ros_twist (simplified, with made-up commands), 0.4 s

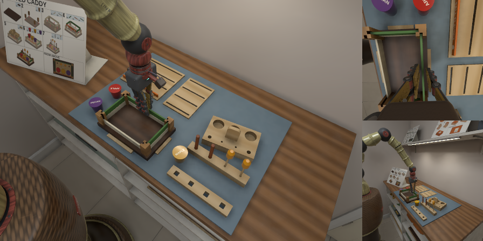R 526 194 75, 0 0 -100, 91 42 0, 18. Base. Camera 358 -326 695, 32 52 -79, 87 -49 3

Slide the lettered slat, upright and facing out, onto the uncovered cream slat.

twist: {linear: {x: 0.001, y: 0.000, z: 0.013}, angular: {x: 0.00, y: 0.00, z: 0.00}}
gripper: {position: 0.018}
cmd_vel: {linear: {x: 0.000, y: 0.000}, angular: {z: 0.000}}
